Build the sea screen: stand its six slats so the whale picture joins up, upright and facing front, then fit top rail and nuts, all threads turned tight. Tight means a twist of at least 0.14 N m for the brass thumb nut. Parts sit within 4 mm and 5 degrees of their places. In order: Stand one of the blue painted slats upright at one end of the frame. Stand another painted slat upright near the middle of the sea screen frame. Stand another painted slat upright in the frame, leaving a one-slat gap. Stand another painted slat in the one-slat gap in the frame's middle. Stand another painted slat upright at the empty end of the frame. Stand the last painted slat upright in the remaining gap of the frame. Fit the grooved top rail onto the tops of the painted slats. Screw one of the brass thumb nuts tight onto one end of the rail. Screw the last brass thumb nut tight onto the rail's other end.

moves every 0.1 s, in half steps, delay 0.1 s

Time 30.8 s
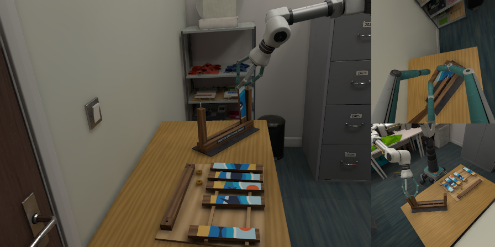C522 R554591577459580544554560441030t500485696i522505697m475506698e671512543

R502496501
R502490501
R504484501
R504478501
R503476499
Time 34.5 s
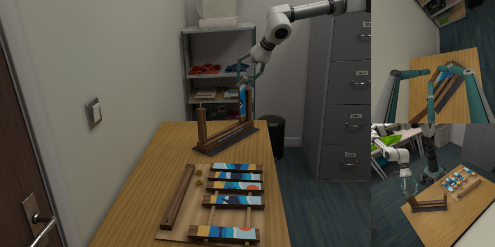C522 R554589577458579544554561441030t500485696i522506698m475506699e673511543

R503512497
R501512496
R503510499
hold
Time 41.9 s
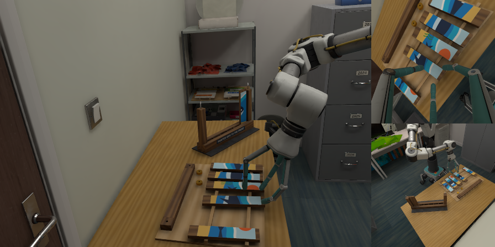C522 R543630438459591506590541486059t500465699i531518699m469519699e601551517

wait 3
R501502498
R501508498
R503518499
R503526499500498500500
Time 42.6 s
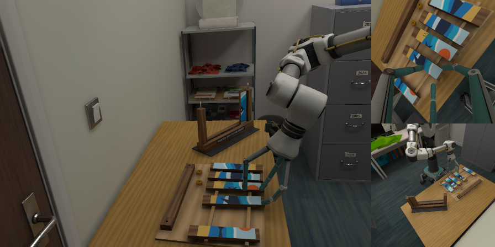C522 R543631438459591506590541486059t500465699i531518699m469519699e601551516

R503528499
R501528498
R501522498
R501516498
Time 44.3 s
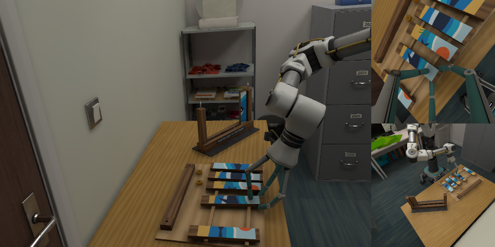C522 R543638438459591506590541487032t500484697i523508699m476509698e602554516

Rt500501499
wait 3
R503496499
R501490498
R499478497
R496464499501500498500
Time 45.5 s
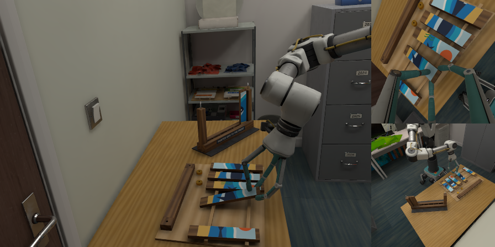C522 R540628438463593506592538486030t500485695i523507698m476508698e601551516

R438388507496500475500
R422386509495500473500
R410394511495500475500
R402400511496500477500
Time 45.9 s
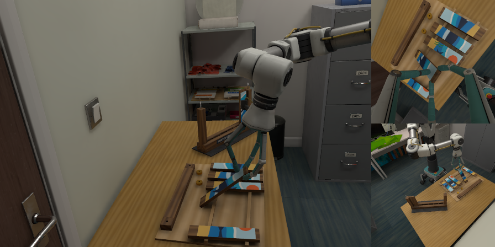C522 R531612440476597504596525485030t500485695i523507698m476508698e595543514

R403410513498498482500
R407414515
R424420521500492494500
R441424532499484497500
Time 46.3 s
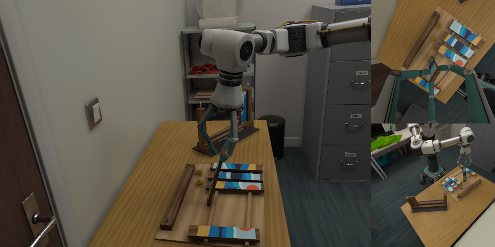C522 R516598442486599502598515486030t500485695i523507698m476508698e587536507

R469436548501472498500
R493450566501458498500
R517466587501444496500
R533480602501434496500
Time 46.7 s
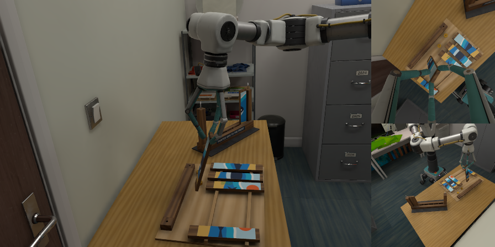C522 R511589450487599500599513502030t500485695i523507698m476508698e586531507

R542490612502426494500
R547494614502422494500
R549496614505422493500
R550496612507422494500
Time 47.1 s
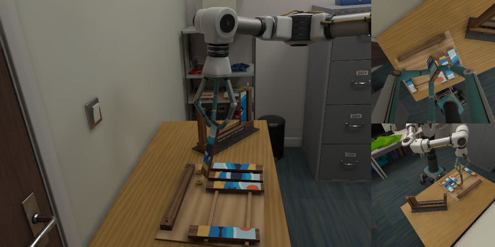C522 R517587468491600496591510541030t500485695i523507698m476508698e596530518

R548498612509422493500
R548498612512420492500
R548498612514420490500
R549496610514420490500
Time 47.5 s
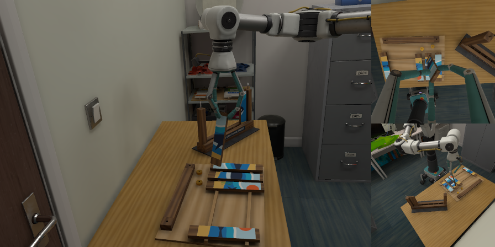C522 R525588486496600498566504575030t500485695i523507698m476508698e605528526

R549496608516422491500
R549498608517422494500
R550498606519424494500
R550498606522424498500
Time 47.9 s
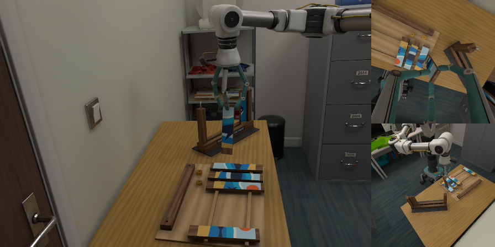C522 R532588504500600506528494596030t500485695i523507698m476508698e614526531

R550498606523424500500
R553498605526424503500
R555498606528424504500
R553498603530424507500
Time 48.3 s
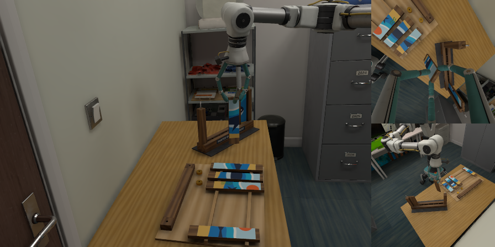C522 R540588523494598518487482597030t500485695i523507698m476508698e626524537

R550498602527428508500
R546498600527432508500
R532500597523440506500
R518500590519450507500
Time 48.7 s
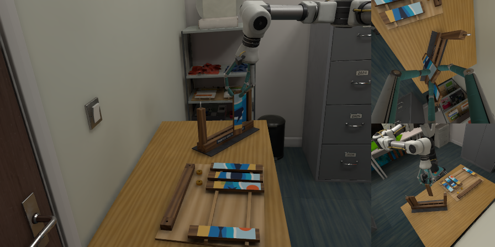C522 R546588540481594527453467582030t500485695i523507698m476507698e644521542

R498502580513464505500
R482502570509476503500
R473502556
R471500543
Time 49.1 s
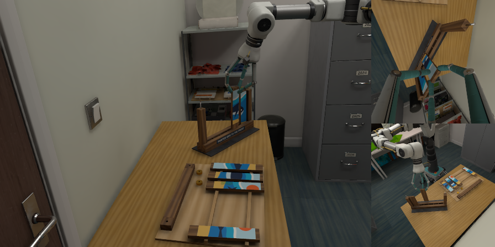C522 R545589553473592529439460568030t500485695i523507698m476507698e654519544

R477500528
R486498516
hold
hold
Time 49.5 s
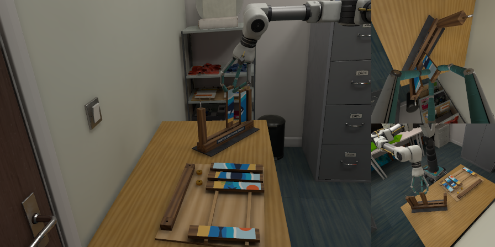C522 R541589558472592529438460567030t500485695i523507698m476507698e651520543

R500496500
R501496498
hold
hold
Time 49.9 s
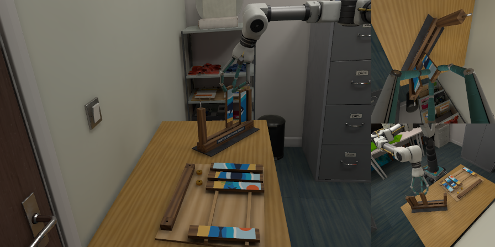C522 R541589559472591530438460567030t500485695i523507698m476507698e651520543

hold
hold
hold
R501494496
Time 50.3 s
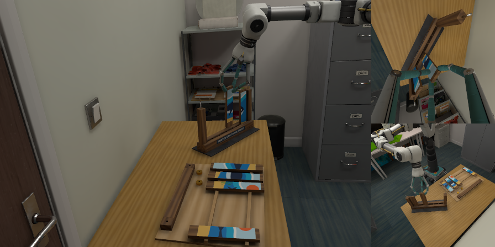C522 R541589559472591530438459567030t500485695i523507698m476507698e651520543

hold
hold
hold
hold
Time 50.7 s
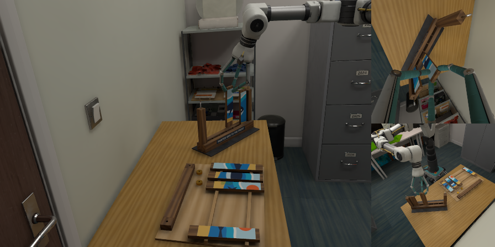C522 R541589558472591530438459567030t500485695i523507698m476507698e651520543

hold
hold
hold
hold
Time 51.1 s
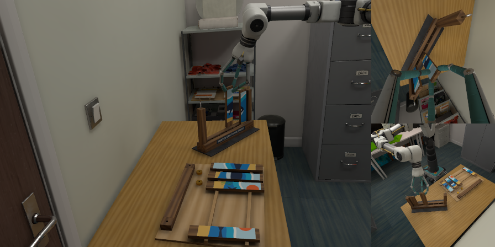C522 R541589558472591530438459567030t500485695i523507698m476507698e651520543

hold
hold
hold
hold
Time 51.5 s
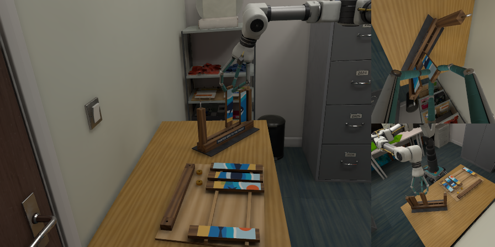C522 R541589558472591530438459567030t500485695i523507698m476507698e651520543

hold
hold
hold
hold
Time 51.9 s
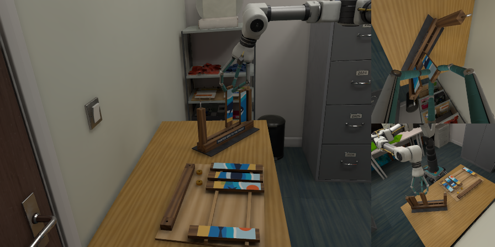C522 R541589558472591530438459567030t500485695i523507698m476507698e651520543

hold
hold
hold
hold
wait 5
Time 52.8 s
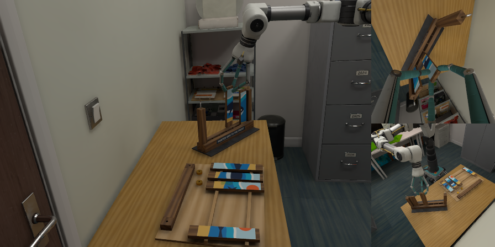C522 R541589558472591530438459567030t500485695i523507698m476507698e651520543

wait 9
R504498495
R507500494
R507502492
R508504490
R508506490
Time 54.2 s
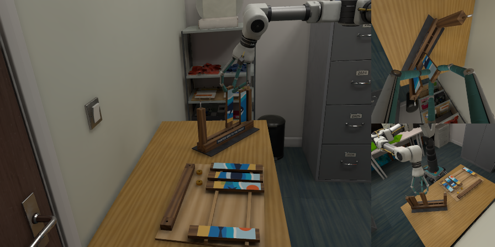C522 R541589558472591530438459567030t500485695i523507698m476507698e651520543

R507506492501502498500
R504510495
R503512497
R501512496
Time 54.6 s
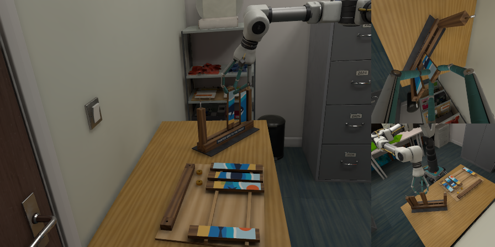C522 R542591557473592530438460567030t500485695i523507698m476507698e651520543

R503510497
hold
hold
hold
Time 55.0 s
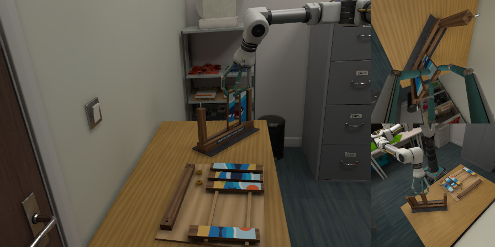C522 R542593557473592530438460567030t500485695i523507698m476507698e651520543

hold
hold
R494506504
R487514512
R486518514
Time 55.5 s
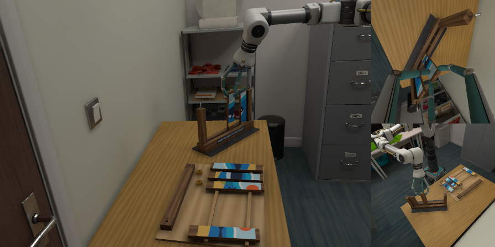C522 R542594557473592530438460567030t500485695i523507698m476507698e651521543

R487516512i484497496m516497496
R493512508t500495502i489500498m511500498
R497508503t500486503i500506500m501506500
R500506500t500481503i507510501m494509501
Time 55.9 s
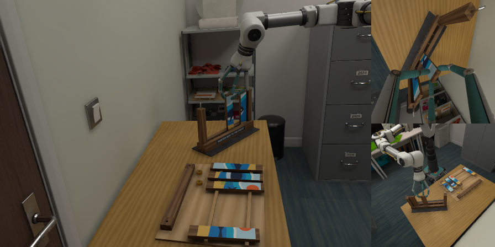C522 R540597560474592530438460567033t500482697i524507699m476508698e648522543

Rt500486502i507510501m493510501
R501498498t500493501i507507501m493507501
R501492498i503502500m497502500
R500482500i501500500
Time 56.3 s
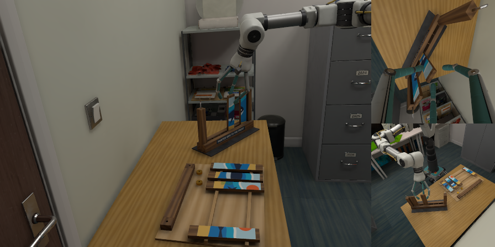C522 R539598560473592530438460567060t500465699i531518700m468519700e648522543

R500474500i499499500m501499500
R500476500
hold
hold
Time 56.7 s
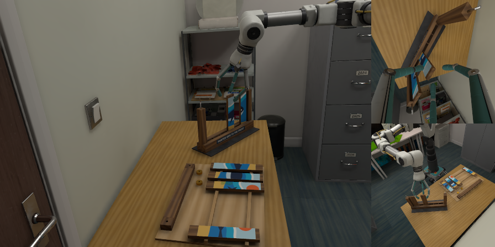C522 R539595560473592530438460567059t500465699i531518700m469518699e648521543

hold
R503496497
hold
hold
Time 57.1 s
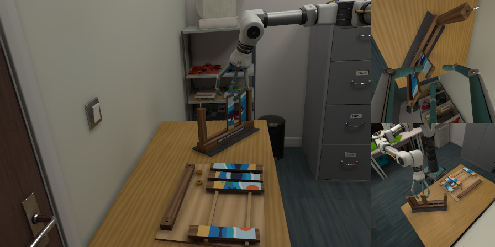C522 R539595560473592530438460567058t500465699i531518700m469518699e648521543

hold
hold
hold
hold
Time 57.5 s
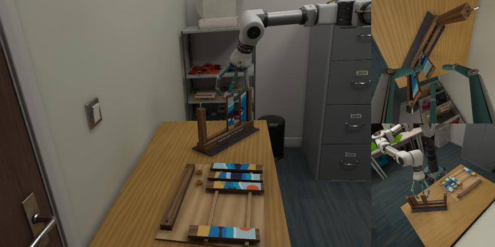C522 R539595560473592530438460567058t500465699i531518700m469518699e648521543

hold
R505488493
R507480488499500502500
R511470470499504504500
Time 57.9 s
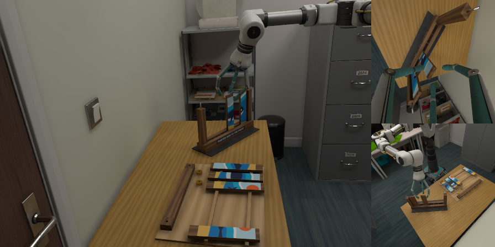C522 R539594560473592530438460567058t500465699i531518700m469518699e648521543

R512466449496510505500
R512466421493520508500
R509470395488528510500
R504478374484536513500
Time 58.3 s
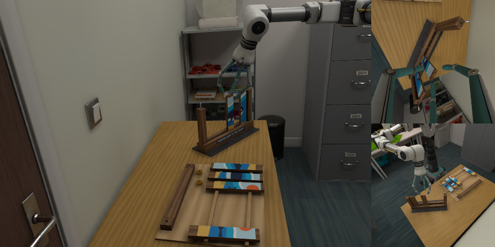C522 R541590552472591530444460572058t500465699i531518700m469518699e650520543

R502486362482540515500
R499490354481544516500e461504496
R500494351479546516500
R498496350479548516500
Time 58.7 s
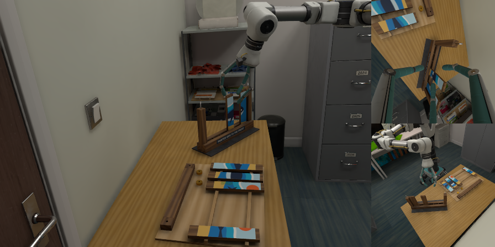C522 R541588530471592527465463586058t500465699i531518700m469518699e646521543

R497502352477548515500
R496510356477552517500
R495520357475556516500
R492530361472560517500
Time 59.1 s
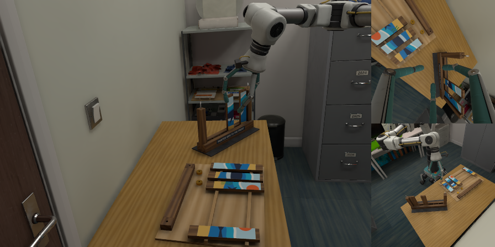C522 R540589507470592524493472596058t500465699i531518700m469518699e636523541

R491538362470562517500e425524472
R490544362470564519500
R491546362470564519500
R491546362470564519500
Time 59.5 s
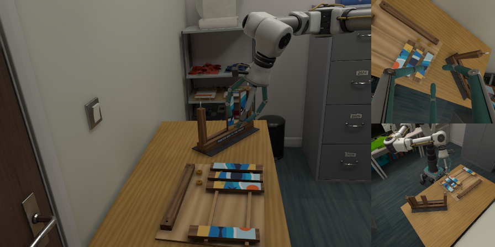C522 R538595485468593520527488595058t500465699i531518700m469518699e623527536

R491546362470564519500
R491546362468564518500
R490548362468566518500
R491548362468566516500e423554431
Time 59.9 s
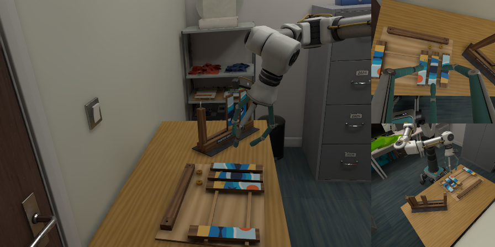C522 R536603463466592517559507581058t500465699i531518700m469518699e609534528

R491550364468566516500
R493552363467566515500
R494554361465568515500
R494554361463568514500
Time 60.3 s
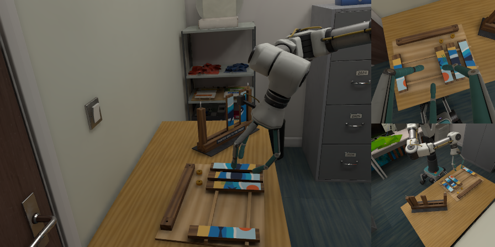C522 R534612441463592513582525552058t500465699i531518700m469518699e596543515

R495554364464568512500
R496554368465566513500
R495554375468562512500
R498552390471552510500
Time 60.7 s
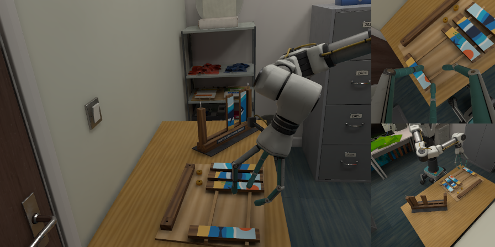C522 R533620420461592509592537513058t500465699i531518700m469518699e588556500

R499550412478542509500
R499540440485528507500
R500530466490518505500
R500516483
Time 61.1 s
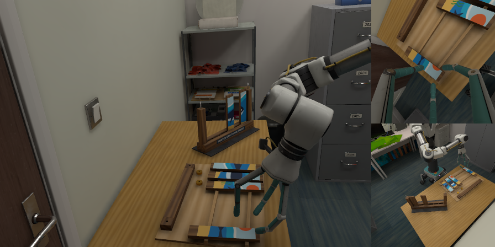C522 R532628406460591508590541488058t500465699i531518700m469518700e586565487

hold
R501502496
hold
hold
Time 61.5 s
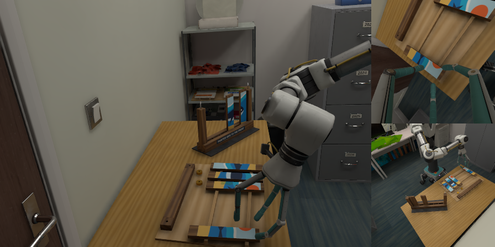C522 R532630405459591507590541484058t500465699i531518700m469518699e586567486

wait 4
R502498501
hold
hold
hold
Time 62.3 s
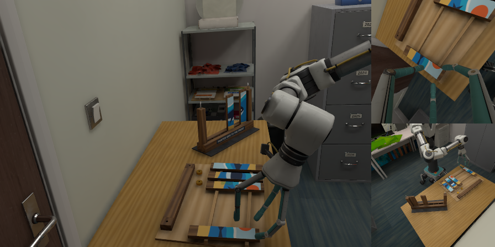C522 R532630406459591507590542484058t500465699i531518700m469518700e587567486

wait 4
R501502498
R501508498
R501520496
R501526496
R501530496
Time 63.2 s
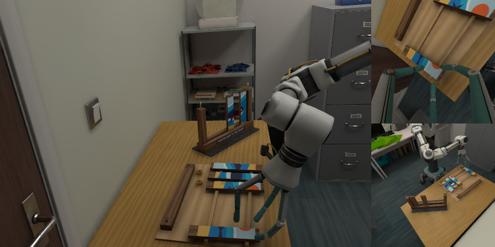C522 R532632405459591507590542484058t500465699i531518700m469518699e587568486

R503530499
R503524499
R503516499
R501508498
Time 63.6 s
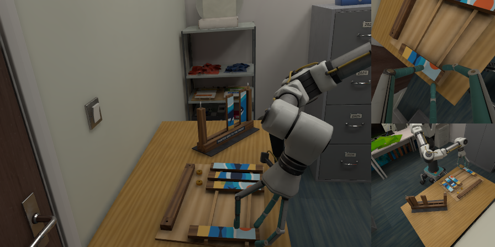C522 R532636405459591507590541484058t500465699i531518700m469518699e588570486

hold
hold
Rt500503500i497499500m502499500
Rt500508500i492496500m507496500
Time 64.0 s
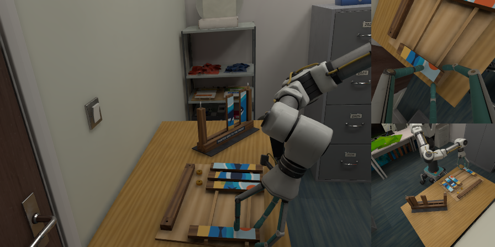C522 R532638405459591507590542484058t500465699i531518700m469518699e588570485

Rt500512500i489494500m510494500
Rt500512500i489494500m510494500
Rt500500499i498499499m502499499
Rt500501498i493497497m508497497
